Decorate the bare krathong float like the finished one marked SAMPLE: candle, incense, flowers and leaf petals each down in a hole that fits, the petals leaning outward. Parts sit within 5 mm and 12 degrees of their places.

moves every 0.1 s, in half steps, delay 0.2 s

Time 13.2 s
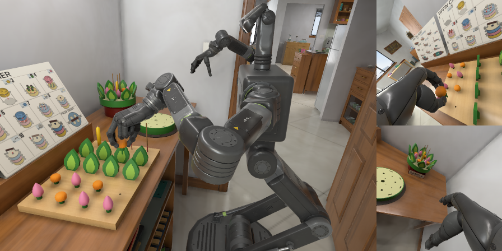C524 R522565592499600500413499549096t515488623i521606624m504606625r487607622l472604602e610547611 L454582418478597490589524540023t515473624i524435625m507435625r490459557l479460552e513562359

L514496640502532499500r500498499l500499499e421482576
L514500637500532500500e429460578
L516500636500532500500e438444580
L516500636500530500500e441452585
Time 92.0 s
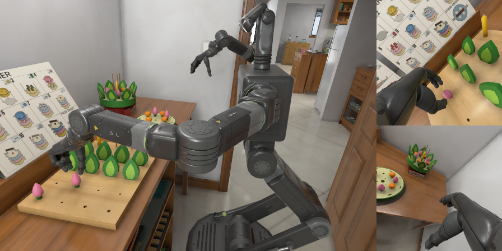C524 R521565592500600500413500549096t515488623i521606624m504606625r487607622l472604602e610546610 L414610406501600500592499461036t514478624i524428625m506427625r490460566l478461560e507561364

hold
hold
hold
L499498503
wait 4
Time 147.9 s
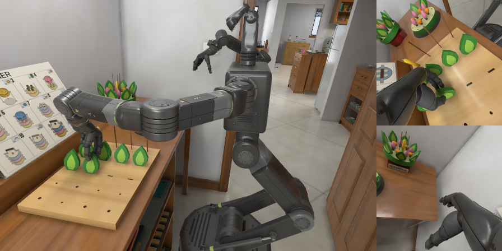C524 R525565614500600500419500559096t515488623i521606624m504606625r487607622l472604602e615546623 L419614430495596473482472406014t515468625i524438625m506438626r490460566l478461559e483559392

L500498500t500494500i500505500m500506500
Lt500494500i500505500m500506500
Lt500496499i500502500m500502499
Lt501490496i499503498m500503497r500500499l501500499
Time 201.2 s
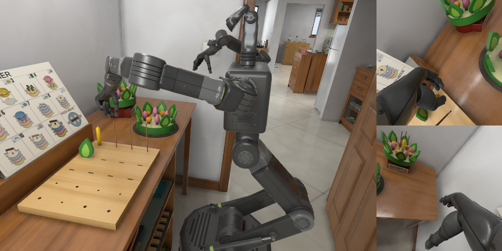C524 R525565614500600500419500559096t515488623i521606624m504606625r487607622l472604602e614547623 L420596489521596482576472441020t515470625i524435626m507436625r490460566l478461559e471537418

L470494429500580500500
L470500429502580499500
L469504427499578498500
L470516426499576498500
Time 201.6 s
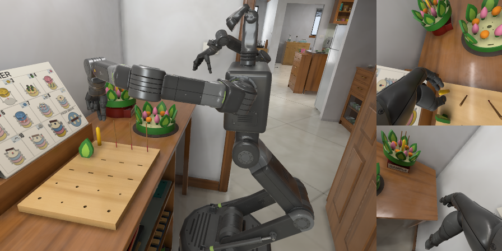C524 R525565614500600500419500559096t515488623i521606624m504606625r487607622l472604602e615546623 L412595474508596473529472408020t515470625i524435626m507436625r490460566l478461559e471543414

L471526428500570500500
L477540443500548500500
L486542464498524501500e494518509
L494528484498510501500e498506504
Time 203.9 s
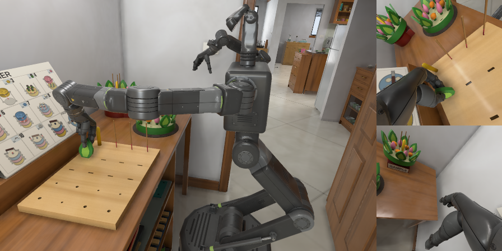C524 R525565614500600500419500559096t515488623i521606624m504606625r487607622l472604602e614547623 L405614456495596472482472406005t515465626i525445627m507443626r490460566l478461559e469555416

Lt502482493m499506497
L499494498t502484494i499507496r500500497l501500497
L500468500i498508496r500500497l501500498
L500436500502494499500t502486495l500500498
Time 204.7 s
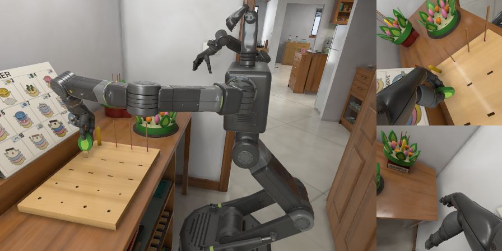C524 R525565614500600500419500559096t515488623i521606624m504606625r487607622l472604602e614546623 L405597456499596472497472404004t515463624i524445626m506444625r490460559l479461554e470547414

L510410515502422499500
L515416519500422500500r500499499l500499498e526448478
L527424530500422500500e527442482
L537434541503422501500
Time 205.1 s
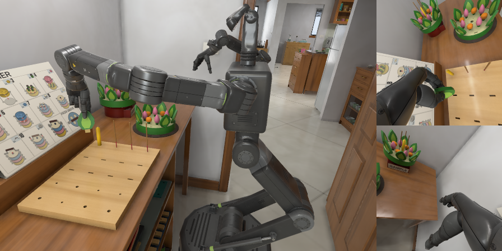C524 R525565614500600500419500559096t515488623i521606624m504606625r487607622l472604602e615546623 L407580459512596475540473412004t515463624i524445626m506444625r490459557l479459552e474537410

L545462554503420501500r499499499l500499500
L551488559500420500500
L554512563500422500500e509466511
L554524563502422499500e504466521
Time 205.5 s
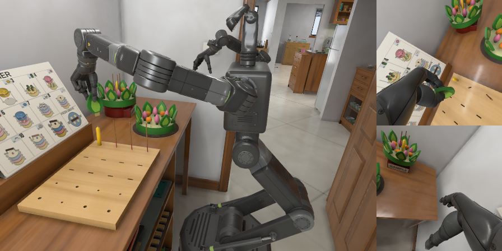C524 R525565614500600500419500559096t515488623i521606624m504606625r487607622l472604602e614547623 L416570469523596487583474451004t515463624i524445626m506444625r490458556l478458551e479528408

L555530562502420499500e499466532
L555532562502420499500e494468545
L555530562500420500500
L554530560500420500500
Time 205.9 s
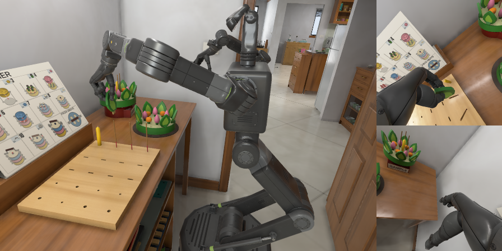C524 R525565614500600500419500559096t515488623i521606624m504606625r487607622l472604602e615546623 L426575481526596499596474494004t515463624i524445626m506444625r490458556l478458551e479521413

L554528560501420502500
L555530562501422502500e489476584
L555532562500422500500e490480590
L555532562500420500500e492486596
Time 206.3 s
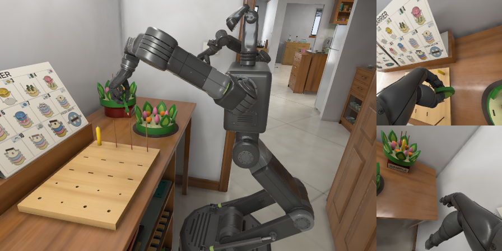C524 R525565615500600500419500559096t515488623i521606624m504606625r487607622l472604602e614547623 L437581494522597513586475545004t515463624i524445626m506444625r490458556l478458551e477516428

L556536559500420500500
L556540559500422500500
L557556561500430500500
L553568558500442500500
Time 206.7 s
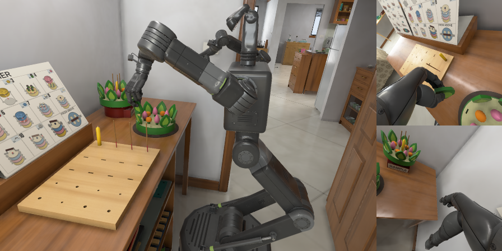C524 R525565615500600500419500559096t515488623i521606624m504606625r487607622l472604602e614547623 L448588507512597522550476583004t515463624i524445626m506444625r490458556l478458551e475515446

L535568539502464499500e492530560
L517554518502484499500
L504530502
hold
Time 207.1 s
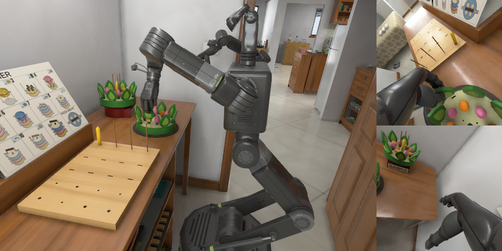C524 R525566615500600500419500559096t515488623i521606624m504606625r487607622l472604602e614547624 L457601517504597524519476595004t515463624i524445626m506444625r490458556l478458551e473521459

hold
hold
hold
hold
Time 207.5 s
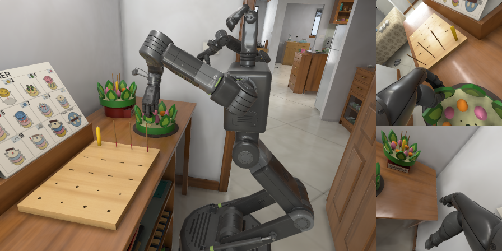C524 R525565614500600500419500558096t515488623i521606624m504606625r487607622l472604602e614547624 L457604517504597524519475595004t515463624i524445626m506444625r490458556l478458551e473522459

L499498498
L499498498500498500500
hold
hold
hold
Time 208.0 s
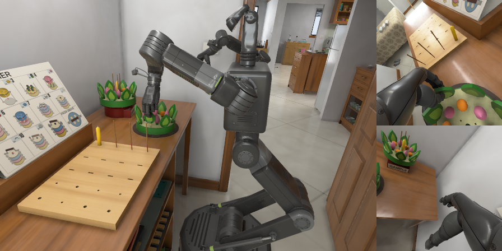C524 R525565615500600500419500559096t515488623i521606624m504606625r487607622l472604602e614547624 L457603517503597524518475595004t515463624i524445626m506444625r490458556l478458551e473522459

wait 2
L499502498502500496500
L496504498504500488500
L495506496504500485500
L496506498
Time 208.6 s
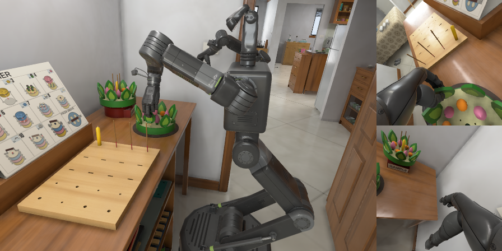C524 R525565615499600500419500559096t515488623i521606624m504606625r487607622l472604602e614547624 L457604517508596526517473595004t515463624i524445626m506444625r490458556l478458551e472523459

L499506498501500497500
L502506499
L501508497
L501508497
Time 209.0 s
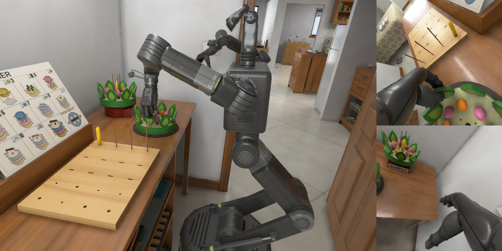C524 R525565615500600500419500559096t515488623i521606624m504606625r487607622l472604602e614547624 L457605517511596526516472595004t515463624i524445626m506444625r490458556l478458551e471525458

L499510498
L499510498t501486495i498509497r500499500
L499512498
L501512497
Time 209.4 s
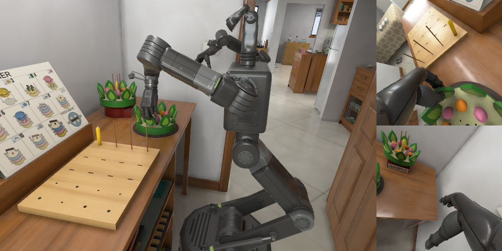C524 R525565615500600500419500559096t515488623i521606624m504606625r487607622l472604602e614547624 L457608517511596526516472595004t514463624i524445626m506444625r490458556l478458551e471526458

L501510497
hold
hold
hold
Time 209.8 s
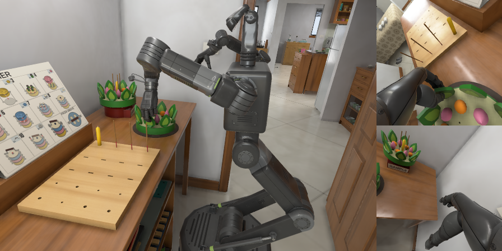C524 R525565615500600500419500559096t515488623i521606624m504606625r487607622l472604602e614547624 L457610517511596526516472595004t514463624i524445626m506443625r490457556l478458551e471527459

Lt501490497i499506498m500504498
Lt500498500i500501500m500501500
L500496500t500501500i500499500m500499500
Lt500501500i500499500m500499500
Lt500502500i500498500m500498500
Lt500502500i500497500m500497500
Lt500505500i500493500m500495500r500501502l500501501
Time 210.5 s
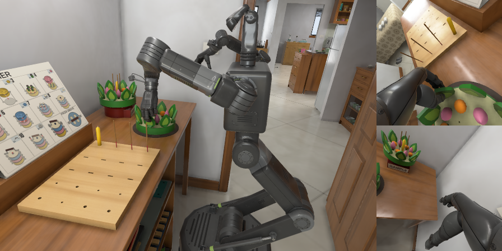C524 R525565615500600500419500559096t515488623i521606624m504606625r487607622l472604602e614547624 L457609518511596526516472595009t514466625i524443626m506441625r490457556l478458551e471527459

L499494496t501503500i500495500r500502504l501502505
L497468488i500497499m500498500r500501503l500501503
L487444477r500501506l501501505
L461440459497510502500t501504500i500496500m500496500l501501504e511466469
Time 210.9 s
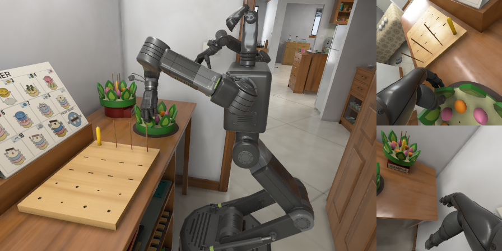C524 R525565615500600500419500559096t515488623i521606624m504606625r487607622l472604602e614547624 L457607517511596526516472595017t514469625i524437626m506437625r490459560l478460555e471526458

L434456440491520504500i500496500r500501505
L416474431487530506500r500500502l500500502
L412486429486534507500r500500502l500500501
L411494432485536510500r500500501
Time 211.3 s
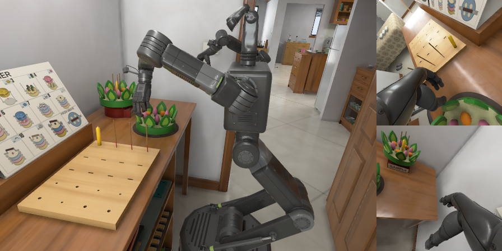C524 R525565614499600500419500559096t515488623i521606624m504606625r487607622l472604602e614547623 L443598505511598519531479593024t515473625i524434625m506433625r490460565l479460559e472521451

L414496432486536512500
L414498432487536513500
L415498429487536513500e496512457
L415500429488536515500e495518453
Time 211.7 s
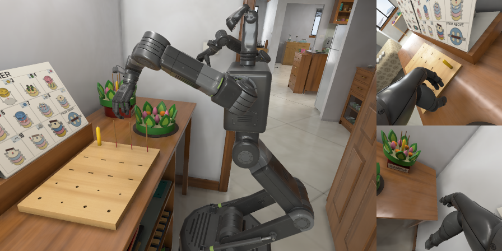C524 R525565615500600500419500559096t515488623i521606624m504606625r487607622l472604602e614547623 L425597491507599507554490583025t515473625i524433625m506433625r490460566l479461559e471522443

L417506433490532514500e492528452
L434516448495522511500e492536455
L455522465497512507500
L478518481499504503500
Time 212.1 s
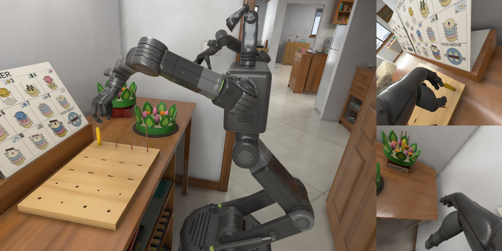C524 R525565614500600500419500559096t515488623i521606624m504606625r487607622l472604602e614547623 L410599479501600501570499572025t515473625i524433625m506433625r490460566l479461559e470527434

hold
hold
hold
hold
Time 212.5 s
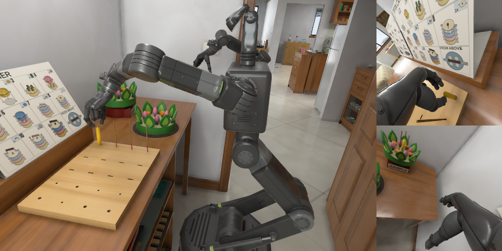C524 R525565615500600500419500559096t515488623i521606624m504606625r487607622l472604602e615547623 L408601478500600500570500571025t515473625i524433625m506433625r490460566l479461559e469530433

hold
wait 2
L501520497
L502540499
L501550497
